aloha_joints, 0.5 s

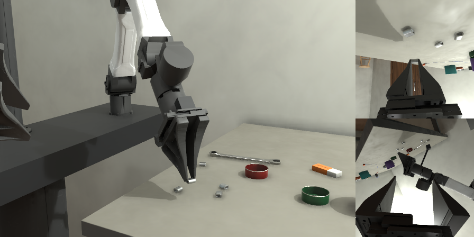R joints -18 -39 152 35 24 -26, 253 -208 169, 49 80 -34, -66 59 46, 75. L joints 39 30 107 -3 93 3, 457 -15 48, 59 -41 -70, 57 82 0, 13. Camera 797 -644 327, -48 84 -23, 87 50 -1
[0.684, 0.523, 1.869, -0.049, 1.624, 0.054, 0.18, -0.319, -0.678, 2.646, 0.617, 0.412, -0.459, 1.00]

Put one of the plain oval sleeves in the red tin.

[0.468, 0.431, 1.915, 0.025, 1.616, 0.045, 0.04, -0.319, -0.678, 2.646, 0.617, 0.412, -0.459, 1.00]
